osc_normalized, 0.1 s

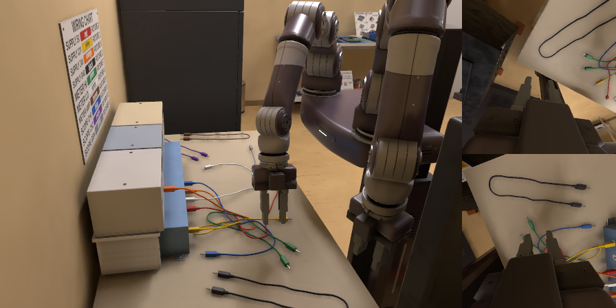R 331 257 921, 0 25 -97, 100 -9 -2, 30. L 200 445 956, -10 -18 -98, 41 -90 12, 32. Base. Camera 551 933 1415, -15 -89 -43, -99 16 1

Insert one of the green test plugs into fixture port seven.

[-0.048, 0.032, -0.092, 0.026, -0.014, 0.127, 0.36, 0.000, 0.000, 0.000, 0.000, 0.000, 0.000, 0.33, 0.000, 0.000, 0.000]
